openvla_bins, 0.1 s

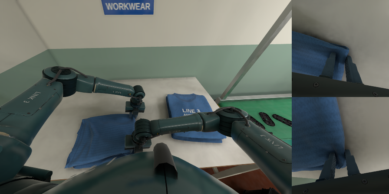R -57 267 493, -23 71 66, 97 7 25, 23. L -84 128 636, -21 72 66, 97 6 25, 23. Base. Head 8 44. Camera 553, 0 -72 -69

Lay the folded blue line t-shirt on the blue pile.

127 128 128 128 126 130 43 128 128 128 128 126 130 42 128 128 128 128 128
